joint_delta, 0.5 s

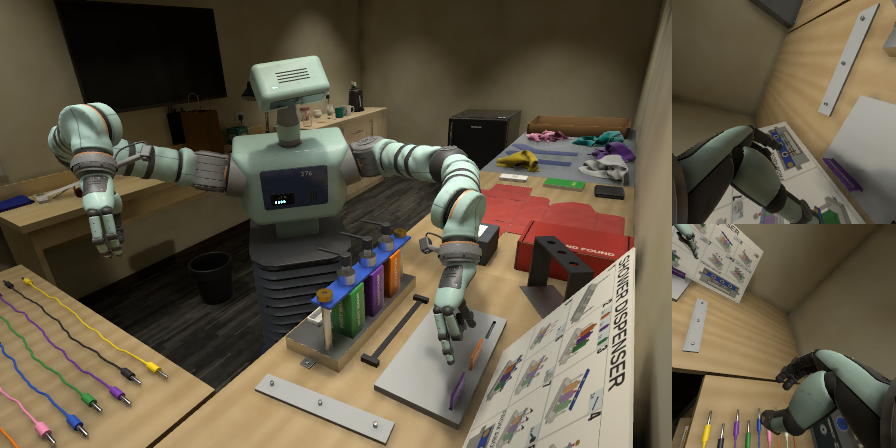R joints 121 92 -83 99 119 -84 55, 574 -327 280, 0 0 -100, 100 9 0, 36, tips 13 15 104, 20 63 106, 5 64 105. L joints 103 48 -78 55 106 -58 -6, 765 194 132, 25 25 -94, -70 72 0, 58, tips 12 9 104, 13 -88 104, 5 -36 62. Torso joints 147. Base. Camera 1206 -61 544, -91 15 -40, 18 98 -6

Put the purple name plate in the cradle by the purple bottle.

R501500500500501499500499t500500500i499499499m500500500 L467489485498476550488501t500500500i500500500m500499500 B500500500
